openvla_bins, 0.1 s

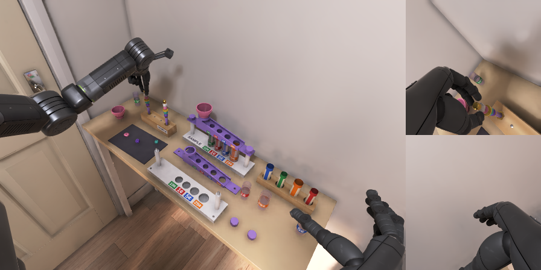R 206 113 357, -4 -44 90, 97 -24 -7, 96, tips 15 -12 123, 21 106 124, 4 106 125, -13 107 122, -28 104 102. L -230 -180 917, -1 73 68, 44 61 -65, 17, tips 15 -31 124, 24 -63 126, 6 -63 125, -10 -40 64, -21 -39 59. Base. Camera 659, 2 -73 -68

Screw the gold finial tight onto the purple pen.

128 128 128 128 128 128 255 128 128 128 128 128 128 128 128 128 128 128 128 128 128 128 129 128 128 129 125 126 44 128 128 128 128 128 128 128 128 128 128 128 128 128 128 128 128 128 128
